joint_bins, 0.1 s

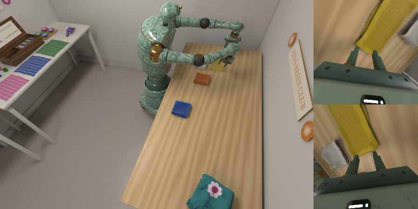R joints 97 2 -78 43 -122 114 113, 612 -11 876, -21 25 -95, 91 -31 -28, 40. L joints 95 17 -66 35 131 -132 -8, 646 219 873, -23 -20 -95, -92 -26 28, 40. Torso joints 218. Base. Camera 451 -1263 1894, -22 56 -80, 96 26 -8

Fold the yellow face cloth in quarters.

130 135 127 143 126 128 132 94 128 135 125 145 126 133 147 94 128 128 128 128
